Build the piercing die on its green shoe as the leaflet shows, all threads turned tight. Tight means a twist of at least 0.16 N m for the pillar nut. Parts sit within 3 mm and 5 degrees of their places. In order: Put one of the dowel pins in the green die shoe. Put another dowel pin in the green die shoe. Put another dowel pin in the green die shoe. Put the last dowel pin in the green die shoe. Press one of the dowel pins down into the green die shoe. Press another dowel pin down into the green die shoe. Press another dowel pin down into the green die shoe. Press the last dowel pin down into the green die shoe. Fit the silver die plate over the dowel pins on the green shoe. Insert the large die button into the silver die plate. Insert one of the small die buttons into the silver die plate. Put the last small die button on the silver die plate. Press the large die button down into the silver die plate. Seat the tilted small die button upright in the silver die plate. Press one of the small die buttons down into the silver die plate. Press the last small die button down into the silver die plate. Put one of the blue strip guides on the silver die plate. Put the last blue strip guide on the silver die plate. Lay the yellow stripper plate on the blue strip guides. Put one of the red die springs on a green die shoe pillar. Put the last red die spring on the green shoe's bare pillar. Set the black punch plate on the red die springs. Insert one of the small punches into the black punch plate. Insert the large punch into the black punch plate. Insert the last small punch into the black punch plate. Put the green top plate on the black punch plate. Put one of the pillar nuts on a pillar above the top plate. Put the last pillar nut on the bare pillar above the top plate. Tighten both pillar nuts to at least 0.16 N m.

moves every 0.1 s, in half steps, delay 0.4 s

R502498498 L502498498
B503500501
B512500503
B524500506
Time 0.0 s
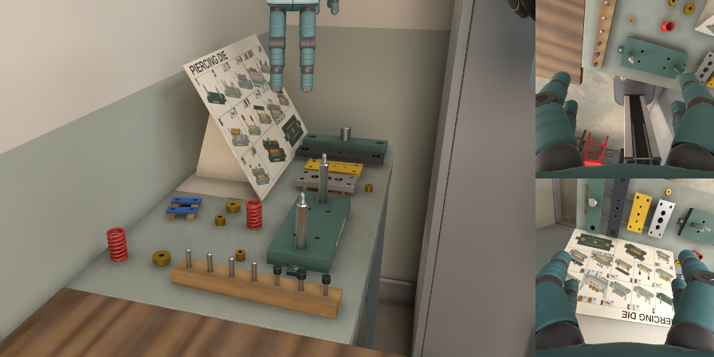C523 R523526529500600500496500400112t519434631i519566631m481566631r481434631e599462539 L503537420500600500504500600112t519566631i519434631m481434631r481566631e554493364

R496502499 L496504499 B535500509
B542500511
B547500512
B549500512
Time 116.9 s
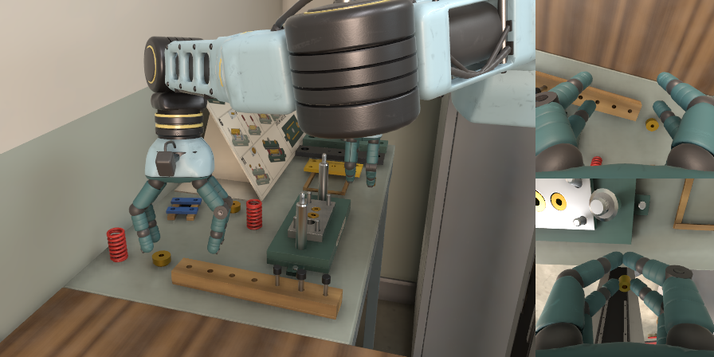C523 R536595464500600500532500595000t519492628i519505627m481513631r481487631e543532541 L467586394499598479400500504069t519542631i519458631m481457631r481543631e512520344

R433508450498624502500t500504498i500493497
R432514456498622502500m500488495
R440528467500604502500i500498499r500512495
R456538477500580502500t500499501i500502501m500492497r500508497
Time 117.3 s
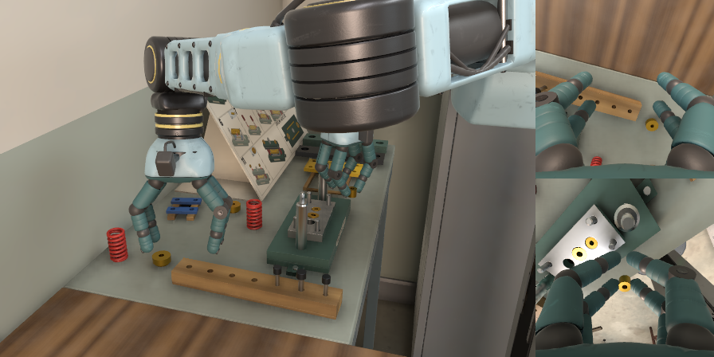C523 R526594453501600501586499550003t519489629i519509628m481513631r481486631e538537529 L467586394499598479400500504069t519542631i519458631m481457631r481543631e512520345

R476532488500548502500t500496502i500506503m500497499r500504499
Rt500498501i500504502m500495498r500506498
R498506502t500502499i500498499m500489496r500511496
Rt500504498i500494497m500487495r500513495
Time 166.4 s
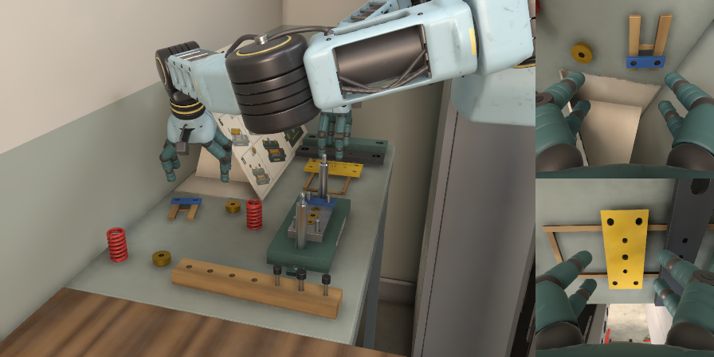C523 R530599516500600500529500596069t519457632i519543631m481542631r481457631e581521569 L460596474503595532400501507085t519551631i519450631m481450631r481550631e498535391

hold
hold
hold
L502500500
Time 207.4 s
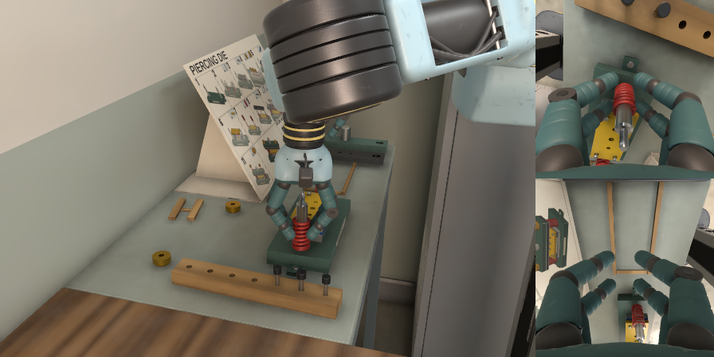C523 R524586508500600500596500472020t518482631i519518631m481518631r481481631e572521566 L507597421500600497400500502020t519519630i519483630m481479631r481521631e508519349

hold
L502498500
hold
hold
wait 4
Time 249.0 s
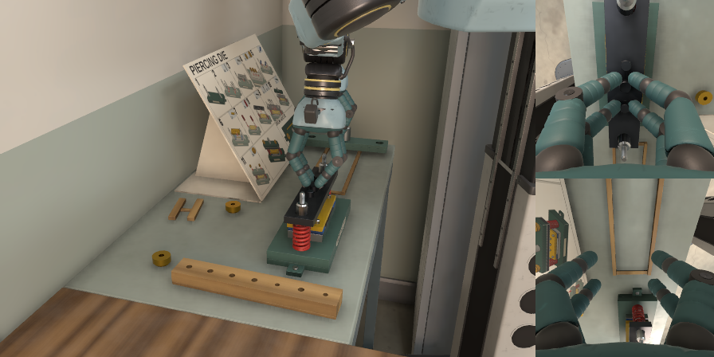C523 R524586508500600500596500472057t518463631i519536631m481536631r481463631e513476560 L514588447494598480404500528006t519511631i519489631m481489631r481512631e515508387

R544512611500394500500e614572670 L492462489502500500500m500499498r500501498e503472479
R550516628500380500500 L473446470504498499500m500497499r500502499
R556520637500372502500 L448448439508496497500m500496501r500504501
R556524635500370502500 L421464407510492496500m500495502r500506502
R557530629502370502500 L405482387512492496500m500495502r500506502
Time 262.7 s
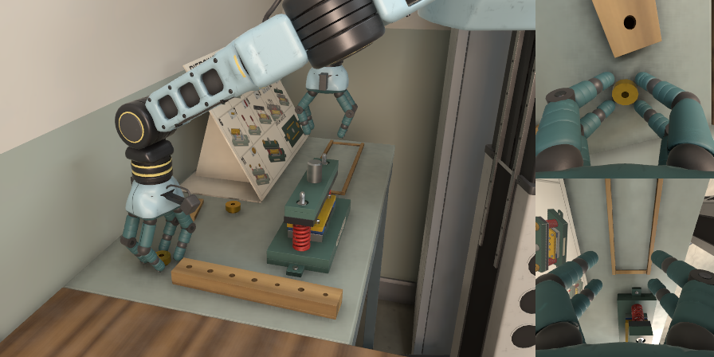C523 R524586508500600500596500472056t518464631i519536631m481536631r481464631e536518582 L452611424500600500437500422019t519517631i519482631m481482631r481518631e514518399

Lt500494500i500505500m500504500r500495500
Lt500499499i500501500m500499500r500495500
Lt500497498i500504498m500504498r500496498
Lt500494497i500509496m500510496r500492496
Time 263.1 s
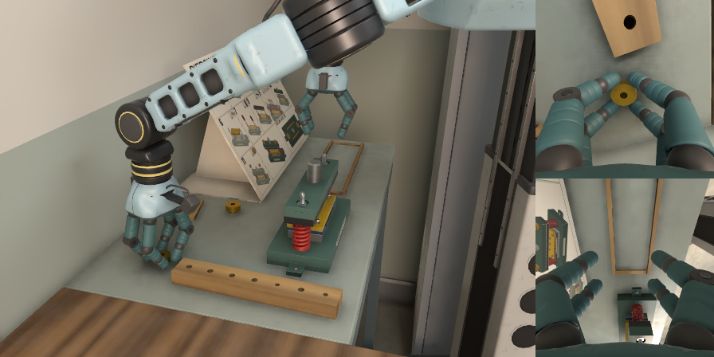C523 R524586508500600500596500472056t518464631i519536631m481536631r481464631e536518582 L452611424500600500437500422006t519510632i519488631m481486631r481512631e514518399

Lt500491496i500513494m500514494r500487493
Lr500488494
Lt500497498i500506497m500508497r500492496
L502492500
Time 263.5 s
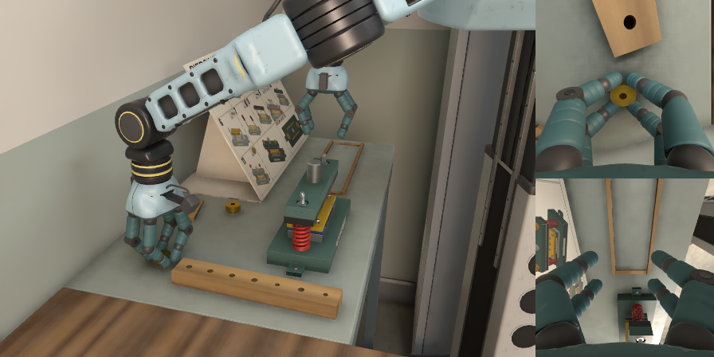C523 R524586508500600500596500472056t518464631i519536631m481536631r481464631e536518582 L452611424500600500437500422001t519507631i519490631m481487631r481510631e514518399

L504484499
L516458499500498500500
L536432500
L573406501500494500500i500507497
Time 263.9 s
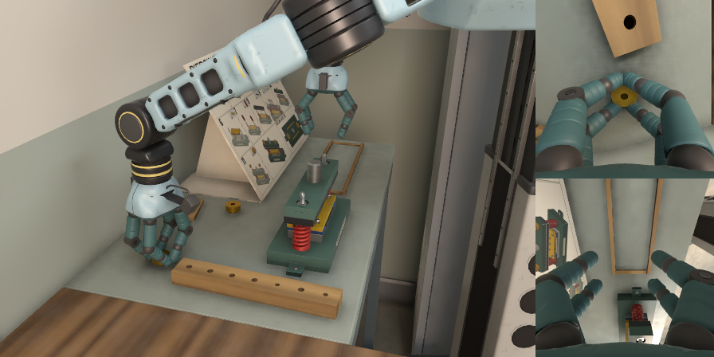C523 R524586508500600500596500472056t518464631i519536631m481536631r481464631e536518582 L452611424500600500437500422000t519504630i519492630m481489630r481509631e514518399

L608394501500492500500t499495499i500508497m500509497r500490496e534424381
L636392501500490500500t499495498i500509496m500510496r500489495
L650396503502490498500t500494498i500510496m500511496r500488495
L656404504501490496500m500511495
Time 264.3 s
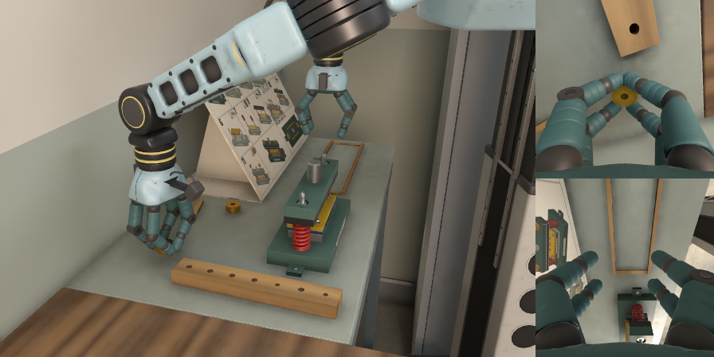C523 R524586508500600500596500472056t518464631i519536631m481536631r481464631e536518582 L453606424500600500438500422000t519505629i519492630m481489630r481509630e515514394

L656412504501492496500
L656428504499492496500
L651450505500492498500
L620488503500492498500
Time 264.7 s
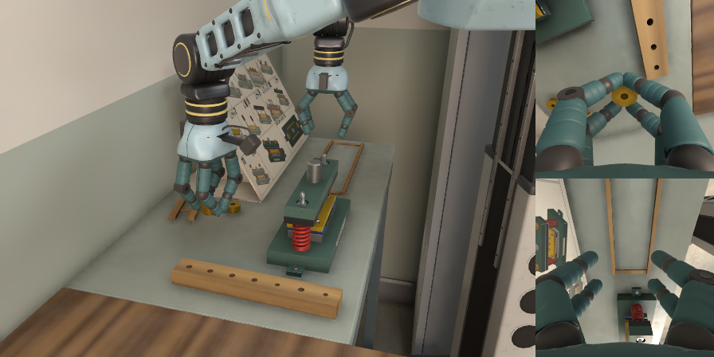C523 R524586508500600500596500472056t518464631i519536631m481536631r481464631e536518582 L475586424498600500442499418000t519504630i519492630m481489630r481509630e522502374

L580522504i500510495m500508497e520504487
L541530502e504508499
L516522501
hold
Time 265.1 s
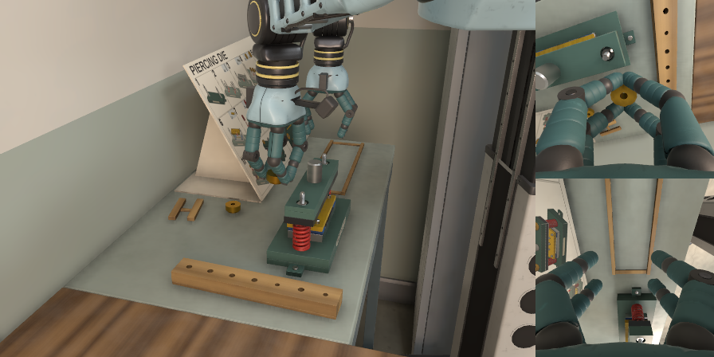C523 R524586508500600500596500472056t518464631i519536631m481536631r481464631e536518582 L500575425498600500446499416000t519504630i519492630m481492629r481506630e534497361

Lt499496498i500508497m500505498r500493497
Lt499497498i500506497m500504498r500495497
hold
hold
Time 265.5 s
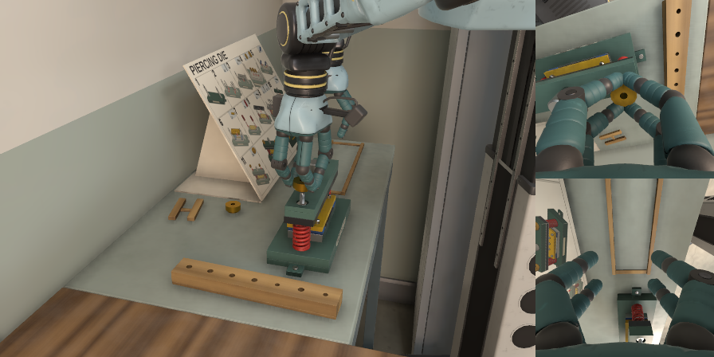C523 R524586508500600500596500472056t518464631i519536631m481536631r481464631e536518582 L507579425499600500448500415000t519504630i519492630m481492629r481506630e537498359

L502500500r500495498
L502504500
L502508500
L502510500
L502512502
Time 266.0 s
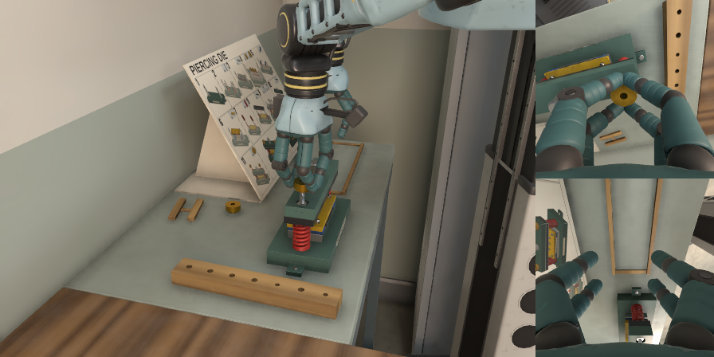C523 R524586508500600500596500472056t518464631i519536631m481536631r481464631e536518582 L508579425500600500448500415000t519505630i519492630m481492629r481506629e537498359

L502514502
L502512502
L502508500
hold
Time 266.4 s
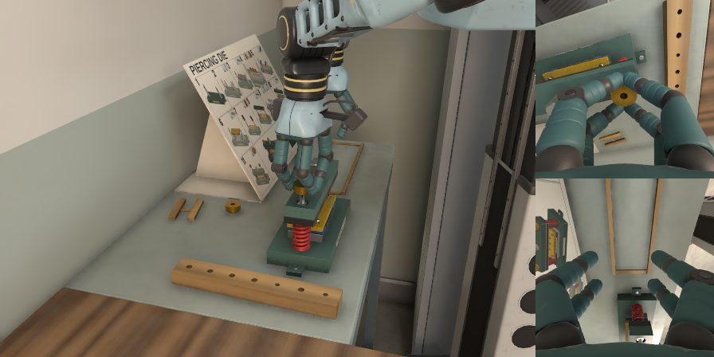C523 R524586508500600500596500472056t518464631i519536631m481536631r481464631e536518582 L507581425500600500448500415000t519505630i519492630m481492629r481507630e537499360

hold
hold
Lm500503499r500495498
Lt500502500i500501499m500499500r500500499
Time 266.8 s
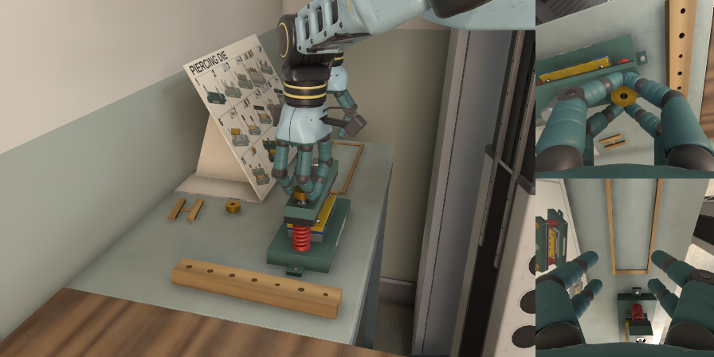C523 R524586508500600500596500472056t518464631i519536631m481536631r481464631e536518582 L507583425500600500448500415000t519505630i519492630m481492629r481507630e536499360

Lt500510501i500493501m500493502r500508501
Lt500514501i500489501m500489502r500513501
Lt499513501i500488501m500489501r500513501
Lm500491501r500508501
Lt500502500i500497500m500496500
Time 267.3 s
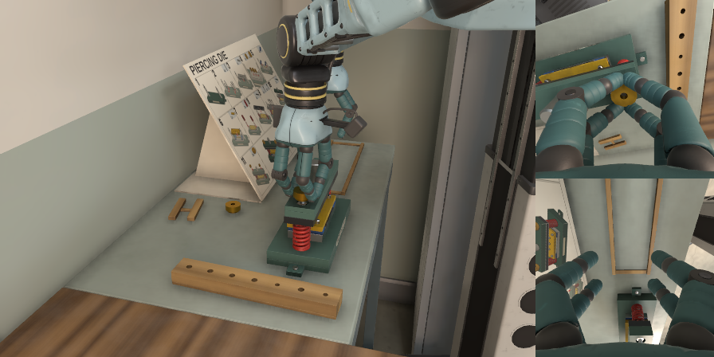C523 R524586508500600500596500472056t518464631i519536631m481536631r481464631e536518582 L508583425500600500448500415000t519505630i519492630m481492629r481507630e536500360

Lm500499500r500501500
L500494502500502500500m500501500
L495468509500508500500
L486446525500518500500
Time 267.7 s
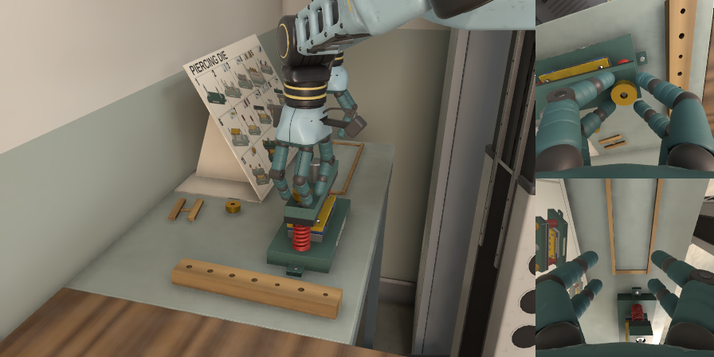C523 R524586508500600500596500472056t518464631i519536631m481536631r481464631e536518582 L508583425500600500448500415024t518520631i519480631m481480631r481520631e536499360

L461456561500540500500
L436488597500562500500e407498581
L418526622500576500500
L413550631500582500500
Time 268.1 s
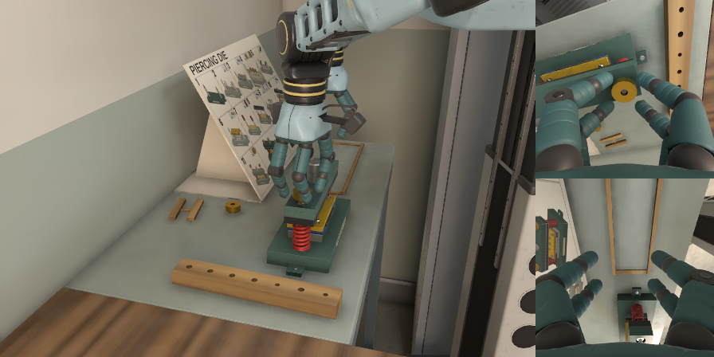C523 R524586508500600500596500472056t518464631i519536631m481536631r481464631e536518582 L507581426500600500446500416024t519520631i519480631m481480631r481520631e536499360

L415566631500582500500
L421576626502580502500
L427582615503576504500
L435584601503570504500
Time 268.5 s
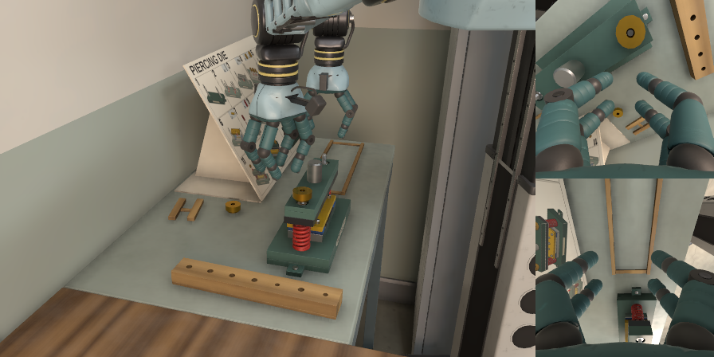C523 R524586508500600500596500472056t518464631i519536631m481536631r481464631e536518582 L496579440500600500421500439024t519520631i519480631m481480631r481520631e524498370

L451580576501556504500
L467568550501540504500
L484546525503522504500
hold
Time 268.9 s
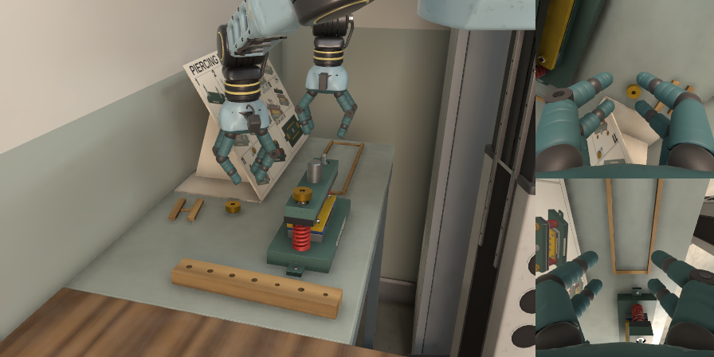C523 R524586508500600500596500472056t518464631i519536631m481536631r481464631e536518582 L483592461501600500402501479024t519520631i519480631m481480631r481520631e512506394

hold
hold
hold
hold
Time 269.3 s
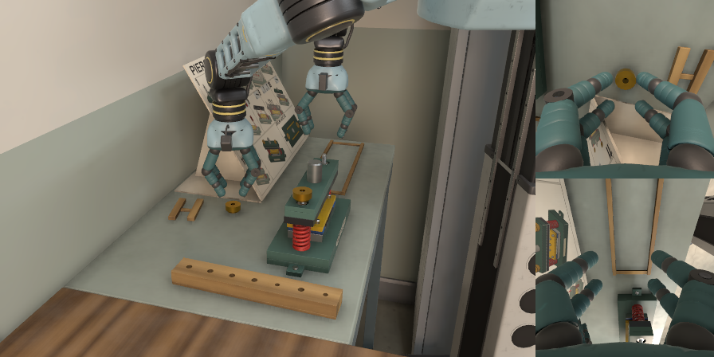C523 R524586508500600500596500472056t518464631i519536631m481536631r481464631e536518582 L477602469501600499400501501024t519520631i519480631m481480631r481520631e510513409

hold
hold
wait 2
L502516498
L502532498
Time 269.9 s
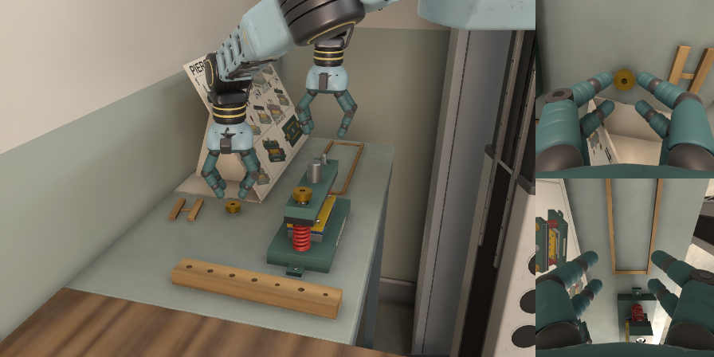C523 R524586508500600500596500472056t518464631i519536631m481536631r481464631e536518582 L477603469500600500400500502024t519520631i519480631m481480631r481520631e511513409

L504544497
L504542497
L504530497
hold
L502504498500502500500
hold
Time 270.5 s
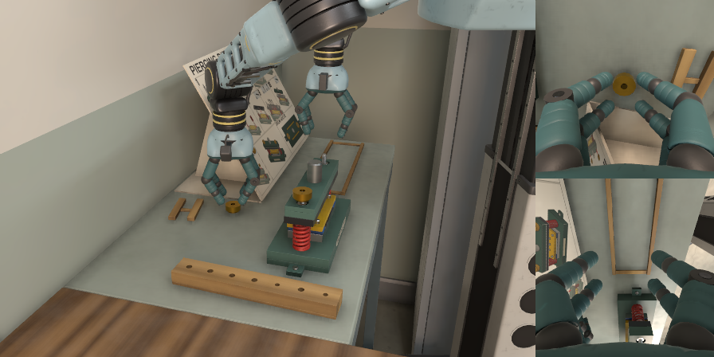C523 R524586508500600500596500472056t518464631i519536631m481536631r481464631e536518582 L477607469500600500400500502024t519520631i519480631m481480631r481520631e511516411

hold
hold
Lt500495500i500504500m500505500r500496500
hold
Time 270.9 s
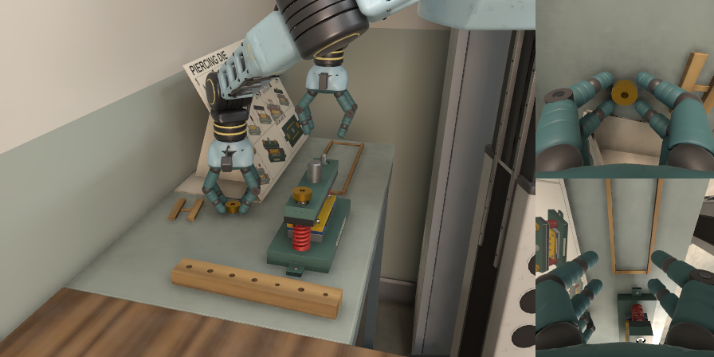C523 R524586508500600500596500472056t518464631i519536631m481536631r481464631e536518582 L477611469500600500400500502024t519520631i519480631m481480631r481520631e512518412

Lt500495500i500504500m500505500r500496500
Lt500495500i500504500m500505500r500496500
Lt500495500i500504500m500505500r500496500
Lt500495500i500504500m500505500r500496500
Lt500495500i500504500m500505500r500496500
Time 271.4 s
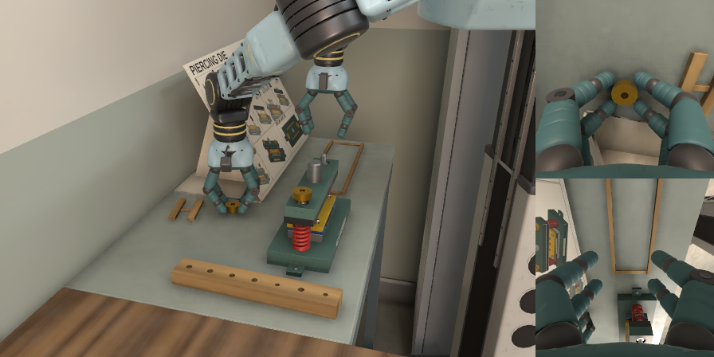C523 R524586508500600500596500472056t518464631i519536631m481536631r481464631e536518582 L477611469500600500400500503018t519516631i519482631m481483631r481518631e512518412

Lt500501500i500504500m500499500r500496500
Lt500502500i500504500m500499500r500496500
Lt500498500i500501500m500503499r500499500
Lt500493498i500504498m500509497r500496498
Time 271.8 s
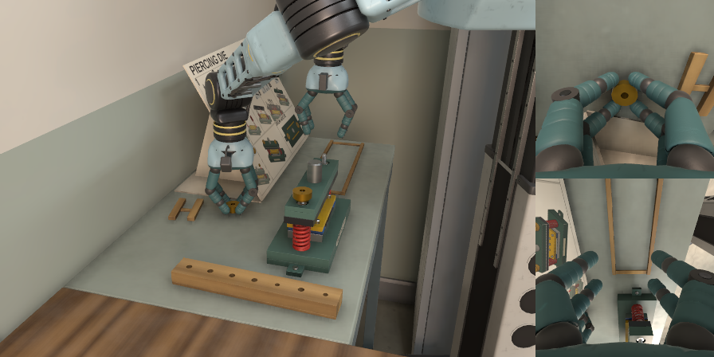C523 R524586508500600500596500472056t518464631i519536631m481536631r481464631e536518582 L477611469500600500400500503008t519511631i519487631m481488631r481514631e512518412

Lt500490496i500510495m500514494r500490495
L502496500i500513494m500514494r500487494
L502490500t499493497i500511495
L508474499500494500500r500491496
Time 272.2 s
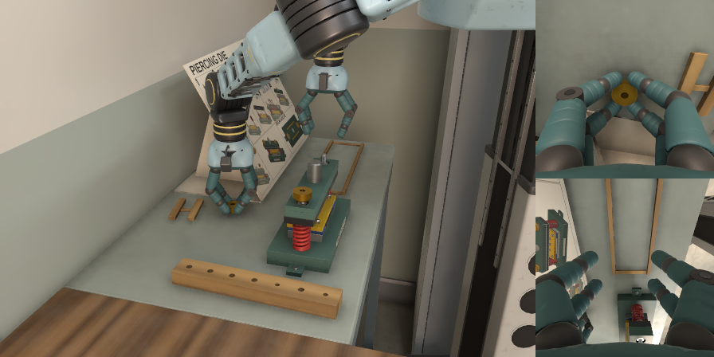C523 R524586508500600500596500472056t518464631i519536631m481536631r481464631e536518582 L477611469500600500400500503005t519511631i519489631m481488631r481511631e512518412

L516450498500486500500
L536424496500468500500
L564404494500450500500
L590394492500434500500
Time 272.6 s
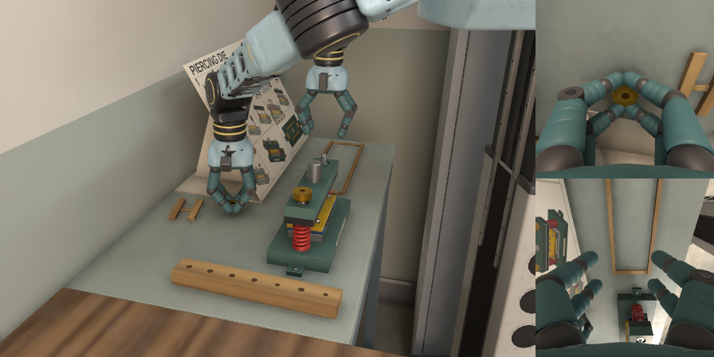C523 R524586508500600500596500472056t518464631i519536631m481536631r481464631e536518582 L477610469500600500400500503000t520505630i519493629m481495629r481507629e512518412

L608392489500424500500e498450438
L618396490500420498500
L624402489500416498500
L628418490499418496500
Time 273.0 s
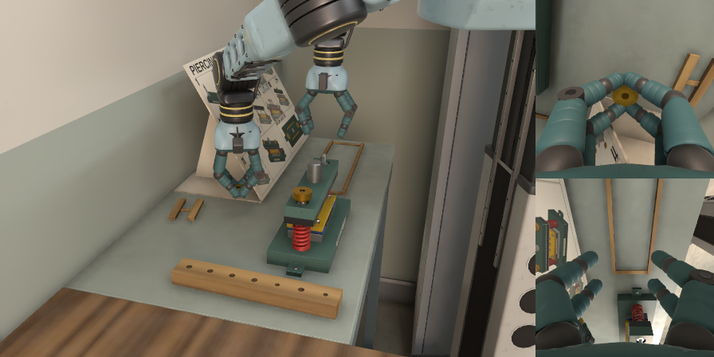C523 R524586508500600500596500472056t518464631i519536631m481536631r481464631e536518582 L482600469500600500401500488000t519505630i519493629m481495629r481507629e511512406

L628436490499420496500
L608470491500432498500
L574508492500450498500
L542530495500470498500
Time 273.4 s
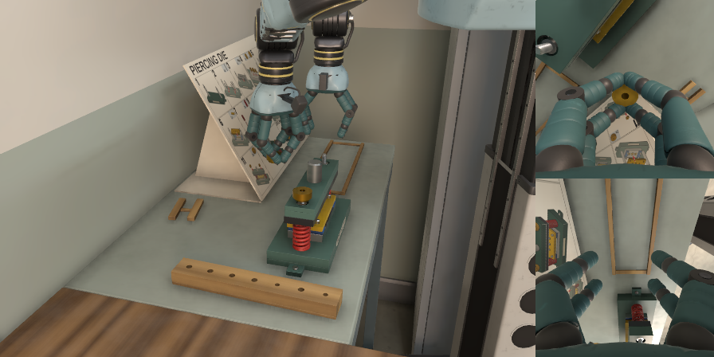C523 R524586508500600500596500472056t518464631i519536631m481536631r481464631e536518582 L497585468499600500412499452000t519505630i519493629m481495629r481507629e511505395

hold
hold
hold
L502500500
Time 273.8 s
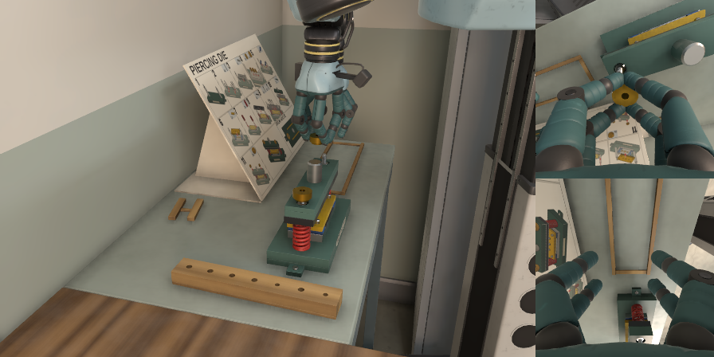C523 R524586508500600500596500472056t518464631i519536631m481536631r481464631e536518582 L518576466499600500443500418000t519505630i519493629m481495629r481507629e512505391

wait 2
L502500500
L504502499
L504508499
L504510497
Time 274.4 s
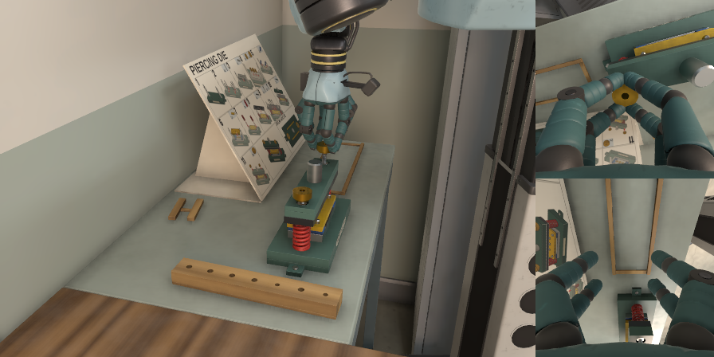C523 R524586508500600500596500472056t518464631i519536631m481536631r481464631e536518582 L520579466500600500448500415000t519505630i519493629m481495629r481507629e513508392

L502514498
L502514498
L502514500
L502510500
hold
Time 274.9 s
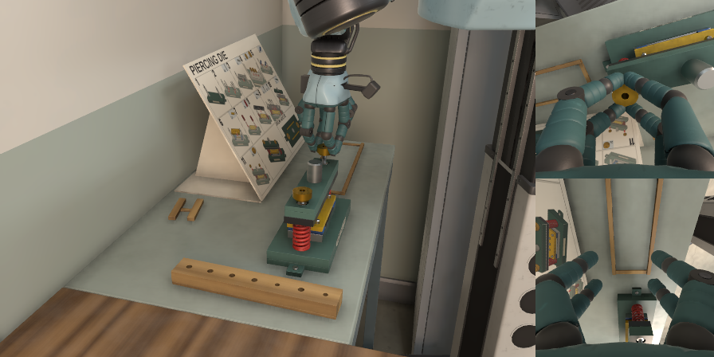C523 R524586508500600500596500472056t518464631i519536631m481536631r481464631e536518582 L520581466500600500448500415000t519505630i519493629m481495629r481507629e513508392

L502502498
hold
hold
Rt500501500i500499500m500499500r500501500
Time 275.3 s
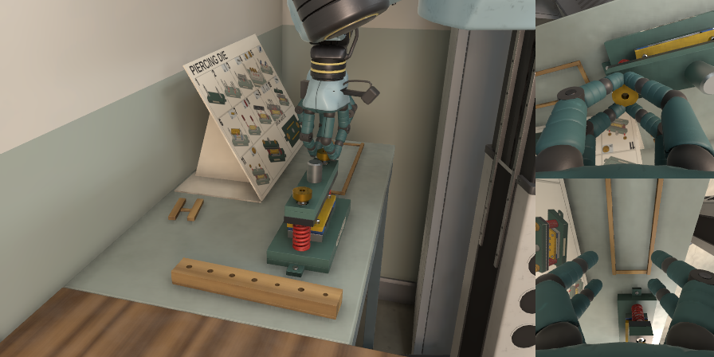C523 R524586508500600500596500472056t518464631i519536631m481536631r481464631e536518582 L520583466500600500448500415000t519505630i519493629m481495629r481507629e513510392

Rt500512500i500488500m500488500r500512500 Lt499497498i500507497m500507497r500493497
Lt499504500i500499499m500498499r500501499
Rt500512500i500488500m500488500r500512500 Lt499511501i500491501m500489501r500509501
Rt500502500i500498500m500498500r500502500 Lt499513502i500489502m500487502r500511502
Rt500515495i500479493m500479493r500521493 Lt500511501i500489502m500487502r500511502
Rt500504500i500495500m500495500r500504500 Lt500505500i500494501m500492501r500506501
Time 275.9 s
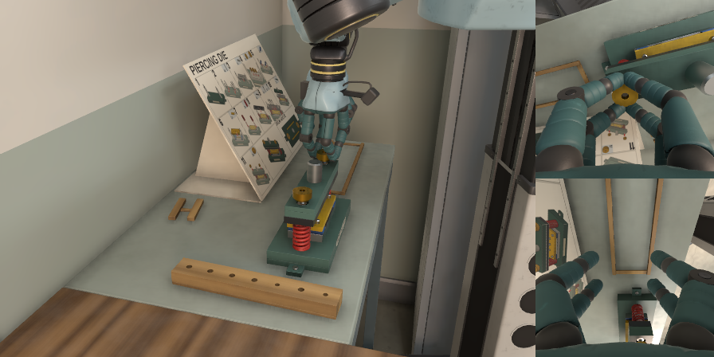C523 R524586508500600500596500472050t518467631i519533631m481533631r481467631e536518582 L520583466500600500448500415000t519505630i519493629m481495629r481507629e514510392

Rt500504499i500494499m500494499r500506499 Lt500501500i500498500m500498500
Rt500517493i500475488m500475488r500525488
R500494490500474500500t500498501i500503502m500503502r500497502 L501476496500498500500e495482497
R501484478500432500500 L498442490500494500500r500499500
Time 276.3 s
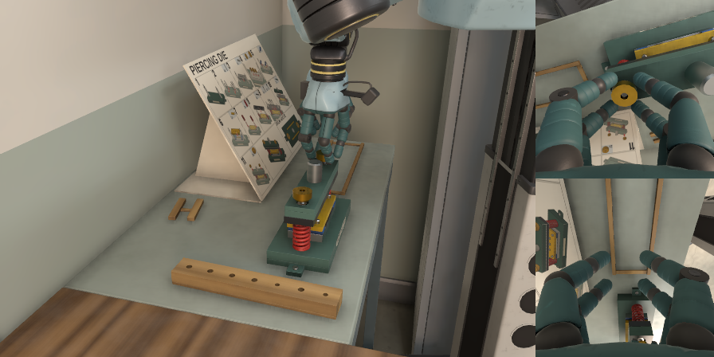C523 R524586508500600500596500472025t518480630i519521630m481521630r481480630e536518582 L520583466500600500448500415019t519518631i519483631m481483631r481517631e514510392

R498476464500396502500i500514505 L490406465500484500500
R497472458500376502500 L481388428500472500500
R497472456500370502500e449476461 L470394387500462500500
R497472456500368500500 L461412356498454500500
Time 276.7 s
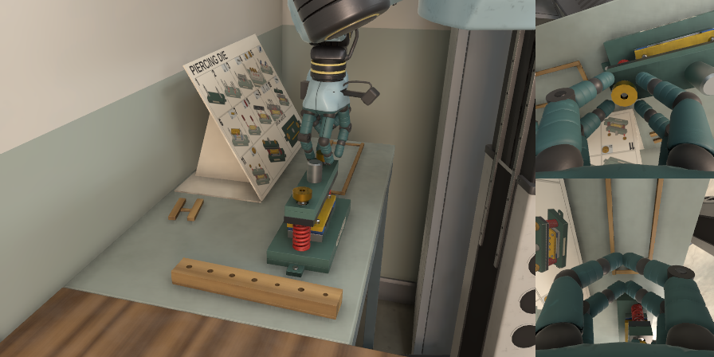C523 R524586508500600500597500474000t518491627i519505626m481507627r481493627e536518582 L520583466500600500448500415022t519519631i519481631m481480631r481519631e513509392

R497472454500368500500m500501500r500499500 L457458343498452500500
R497472456500368500500 L457510343498452498500
R497474456500370500500 L463566370498456498500e593502421
R497476458500370500500 L475608407498462498500
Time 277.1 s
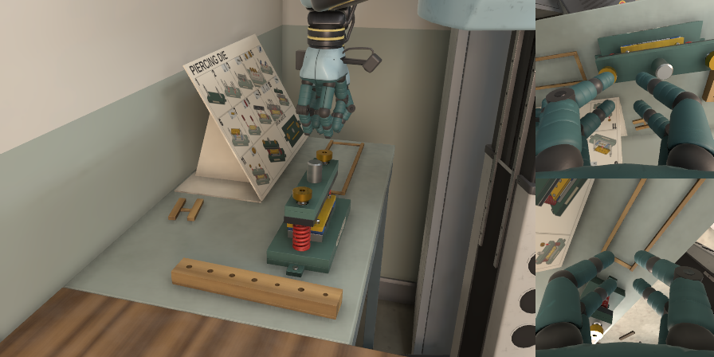C523 R523582502500600500593500537021t518481631i519518631m481518631r481482631e529516577 L517566457500600501459500409022t519519631i519481631m481481631r481519631e517500381

R497476458500370500500 L486620448498472500500
R497478458500368500500 L496608474498482500500
R497478458500368500500 L500574490
R497480456498368500500 L504540497
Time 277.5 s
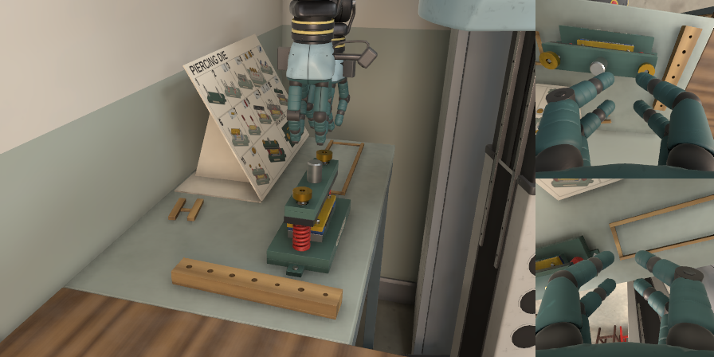C523 R523577494500600500542500591021t518481631i519519631m481519631r481481631e521511570 L510565432500600501485501401022t519519631i519481631m481481631r481519631e534496361

R497482456498368500500
R497484456498368500500
R497486456500368500500
R497490454500370500500
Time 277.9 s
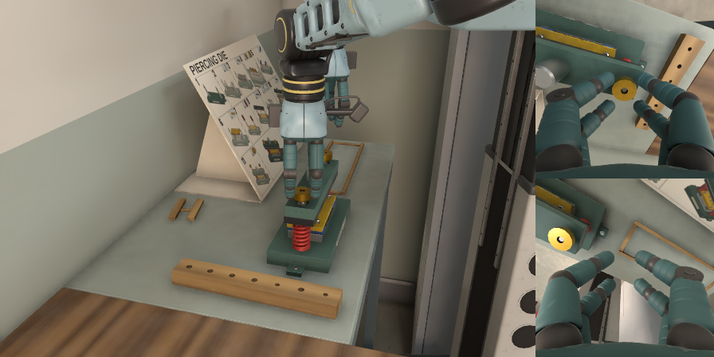C523 R522574488500600501478500598021t518481631i519519631m481519631r481481631e515507562 L507581425501600500497500400022t519519631i519481631m481481631r481519631e537501360

R497494454500370500500
R497500454498370500500
R497508456498368500500
R498518460498368500500
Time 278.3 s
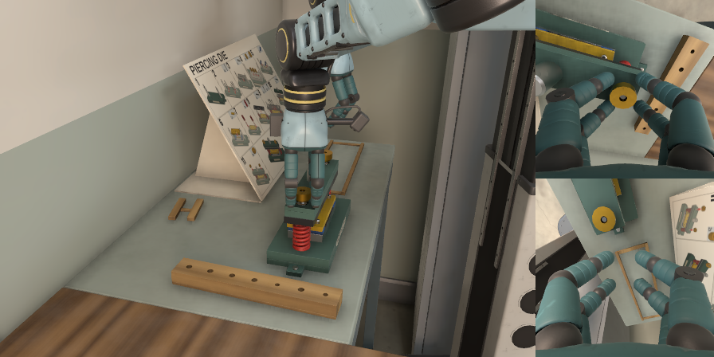C523 R521571480500600500417500556021t518481631i519519631m481519631r481481631e511502554 L508584425501600500498500400022t519519631i519481631m481481631r481519631e537502360

R499534466500368500500
R500548474500368500500
R499558484500390500500
R501562492498426500500
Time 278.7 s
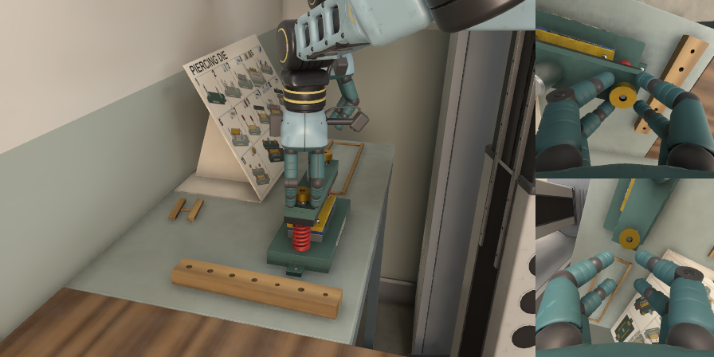C523 R520571471500600500403500475021t518481631i519519631m481519631r481481631e508499545 L508584425500600500498500400022t519519631i519481631m481481631r481519631e537502360

R502550500498462500500
hold
R503510504
hold
